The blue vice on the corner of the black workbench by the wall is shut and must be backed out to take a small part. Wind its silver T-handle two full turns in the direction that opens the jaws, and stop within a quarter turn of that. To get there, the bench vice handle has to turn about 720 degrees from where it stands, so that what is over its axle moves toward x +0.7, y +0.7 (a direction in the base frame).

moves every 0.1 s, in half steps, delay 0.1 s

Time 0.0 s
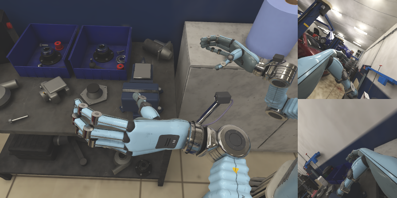C552 R560620397404519479476490597108t516523626i525655627m507655627r489656622l472656603e650682380 L483582312442516580578538550108t516477626i525345627m507345627r489344622l472344603e535602222

hold
Lt507496501i500496499m500499500
Lt536473500i501482492m500487499r500495499l500499499
Lt559442483i502468480m499463490r498480493l496495495
Lt553418457i503462468m498456482r495467484l491490489
Lt513414439i503471469m498456468r493463476l486483479
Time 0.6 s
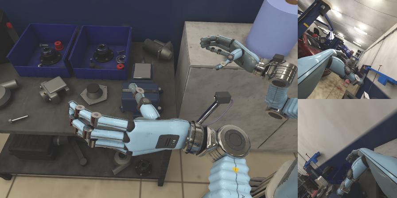C552 R560620397404519479476490597108t516523626i525655627m507655627r489656622l472656603e650682380 L483582312442516580578538550108t554451626i526326619m506327626r488336621l471344603e535602222

Lt485439452r494472475l487483477
R500500500 Lt480471477i501494491m500491489r497489487l493492489
Lt488491495i501500501m500502502r499496493l497498496
Lt494502507i502506510m500537533r500512514l499503503
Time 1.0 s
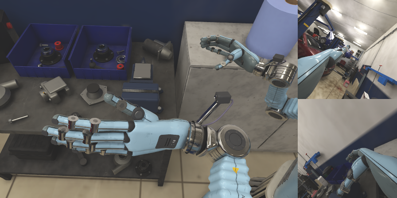C552 R560620397404519479476490597108t516523626i525655627m507655627r489656622l472656603e650682380 L483582312442516580578538550058t567365564i529297588m505285595r481297593l457327582e535602222

Lt489508515i502520526m500608536r504572540l504532526
Lt480513518i503525529m501641484r509630512l515586522
Lt473512512i500525525m502606439r509623453l521607479
Lt481510506i501516514m501541440r506567433l514574446
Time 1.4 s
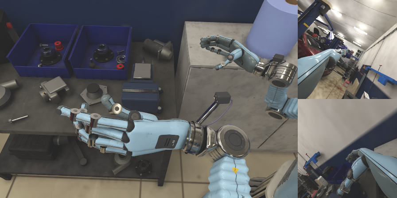C552 R560620397404519479476490597108t516523626i525655627m507655627r489656622l472656603e650682380 L483582312442516580578538549000t554371579i532314612m505396630r485375632l465368613e535602222

Lt492510504l508525454
Lt499511501i502504503m500500497l503502480
Lt498510497i500504503m500500497r500500497l501500494
L500510503499502496500r500500498
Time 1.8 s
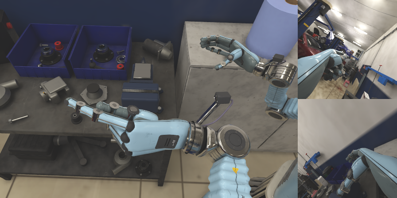C552 R560620397404519479476490597108t516523626i525655627m507655627r489656622l472656603e650682380 L483582312442516580578538550000t537372587i532329625m506437571r491442565l478443560e535602222

L496528508496506488500t498504500i500503502l500500498
L490548513494510479500
L488566517492514473500t499501500
L492574519492516471500i500501500
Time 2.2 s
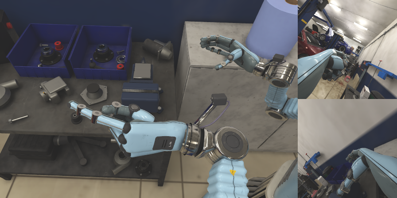C552 R560620397404519479476490597108t516523626i525655627m507655627r489656622l472656603e650682380 L482588314447523582583532545000t535381585i532332627m506437569r491442563l478443557e535605221

L498576517491516469500e500534490
L503576516491516469500e502528490
L507574512491516469500e502530490
R501498494 L509574505491516469500e504528489
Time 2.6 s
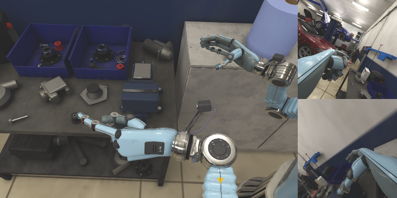C552 R561620398404519479477490597108t516523626i525655627m507655627r489656622l472656603e650682380 L481606319464539585593514533000t534381586i532333627m506437569r491442563l478443557e534612220

R497496490 L510574497491516469500e505530491
R496496485 L515572490492516468500
R500496490 L500500490500500500500
L500504487
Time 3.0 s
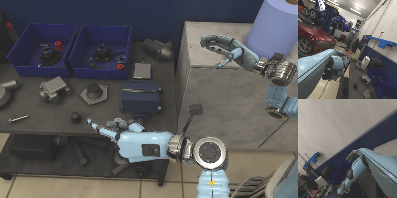C552 R561621399404519479476490597108t516523626i525655627m507655627r489656622l472656603e650682380 L483616322477547585597503525000t534381586i532333627m506437569r491442563l478443557e534616219

hold
L498498488502500499500
hold
L500498487
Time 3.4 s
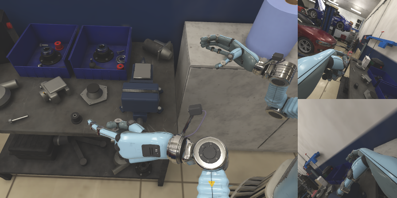C552 R561621399404519478476490597108t516523626i525655627m507655627r489656622l472656603e650682380 L483617322477547585597502525000t534381586i532333627m506437569r491442563l478443557e535616219

Le497514503
R500496487
R499496493
L499500493
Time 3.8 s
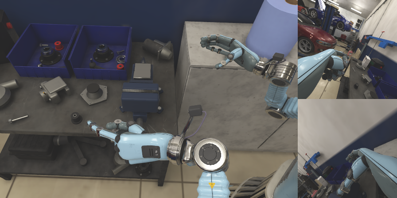C552 R561620398404519478476490597108t516523626i525655627m507655627r489656622l472656603e650682380 L483616321477547585597502525000t534381586i532333627m506437569r491442563l478443557e535617219

hold
hold
hold
hold
Le497508505
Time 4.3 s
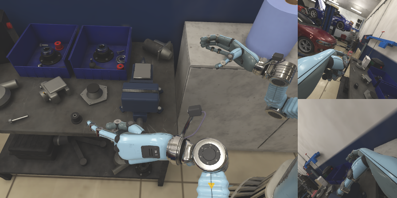C552 R561621399404519478476490597108t516523626i525655627m507655627r489656622l472656603e650682380 L483616321477547585597502525000t534381586i532333627m506437569r491442563l478443557e535617219

hold
R501500494 Le495518504
R504500502e504500499
R505498503e509496495 L501498504e495504504
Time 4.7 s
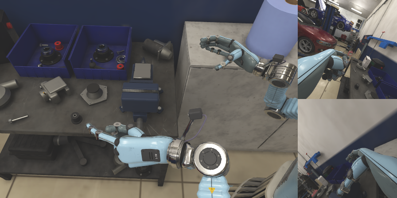C552 R560621397404519478476490597108t516523626i525655627m507655627r489656622l472656603e649682381 L483617319477547585597502526000t534381586i532333627m506437569r491442563l478443557e534619219

L503496500
L501502502
R500500503 L498500501
L500498497e497522505
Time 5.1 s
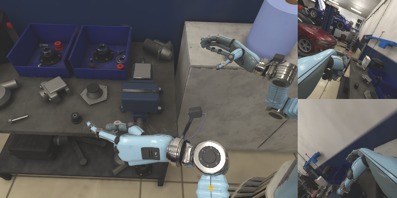C552 R561620398404519479477490597108t516523626i525655627m507655627r489656622l472656603e650682380 L483616320477547585597502525000t534381586i532333627m506437569r491442563l478443557e534619220

R502500499 Le490548513
Le486566524
R497498497 L500500497e487572531
Le489570537
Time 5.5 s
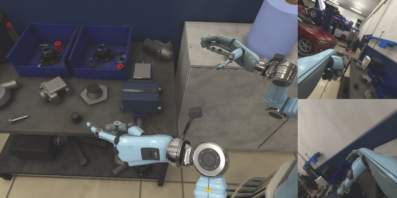C552 R561620398404519479477490597108t516523626i525655627m507655627r489656622l472656603e650682380 L483616320477547585597502525000t534381586i532333627m506437569r491442563l478443557e532628223

Le490566542
R501500502 L500500503
hold
hold
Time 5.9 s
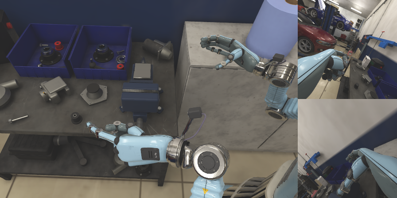C552 R561620398404519479476490597108t516523626i525655627m507655627r489656622l472656603e650682380 L483616320477547585597502525000t534381586i532333627m506437569r491442563l478443557e530641230

hold
hold
L506518501497504493500
L512536503495508484500
L517554505494512477500
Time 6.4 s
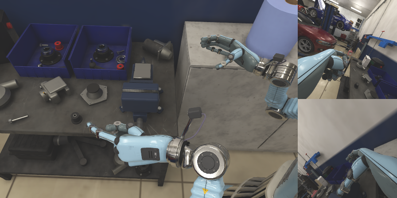C552 R561620398404519479476490597108t516523626i525655627m507655627r489656622l472656603e650682380 L484618320479548585597500524000t534381586i532333627m506437569r491442563l478443557e530641229

L522566505492516471500
L528568503491516469500
L533566499489516468500
L536562497489516468500
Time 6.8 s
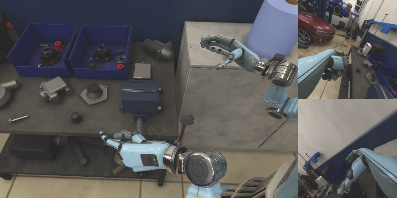C552 R561620398404519479476490597108t516523626i525655627m507655627r489656622l472656603e650682380 L489632321499555583597481514000t534381586i532333627m506437569r491442563l478443557e532646228

L536558494491516469500
L533546494492514473500
L526532494492510481500
L513516497495506491500
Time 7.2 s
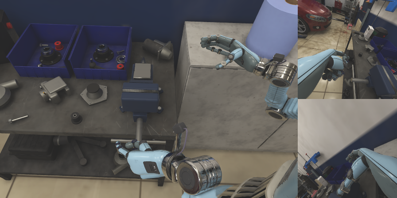C552 R561620398404519479476490597108t516523626i525655627m507655627r489656622l472656603e650682380 L498645320521558579591460505000t534381586i532333627m506437569r491442563l478443557e534650227

L504504499
hold
hold
L500510503509502492500
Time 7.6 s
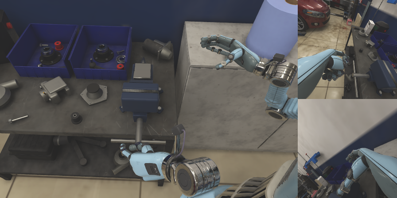C552 R561620398404519479476490597108t516523626i525655627m507655627r489656622l472656603e650682380 L500647319526559577590456504000t534381586i532333627m506437569r491442563l478443557e535650227

L499520508517504483500
L498528514522506480500
L499532518524506478500
L500534523525506480500
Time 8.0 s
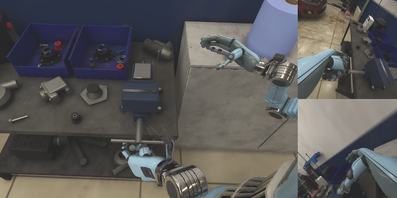C552 R561620398404519479476490597108t516523626i525655627m507655627r489656622l472656603e650682380 L500651322535544583584445494000t534381586i532333627m506437569r491442563l478443557e538657227

L499534524523506481500
L496534527522504480500
L495532529524504478500
L494530531524506478500
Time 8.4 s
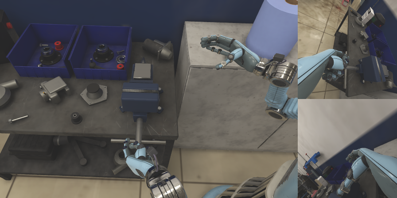C552 R561620398404519479476490597108t516523626i525655627m507655627r489656622l472656603e650682380 L500658328544522587573435479000t534381586i532333627m506437569r491442563l478443557e544668231

L488530530522506480500
L486530527522504482500
L483528524519502485500
L484526518511502491500
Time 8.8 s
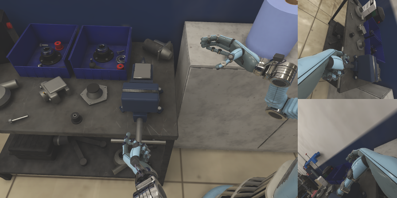C552 R561620398404519479476490597108t516523626i525655627m507655627r489656622l472656603e650682380 L498663334550500587562430464000t534381586i532333627m506437569r491442563l478443557e547676237

L484528513
L482534507
L481542502
L489550499
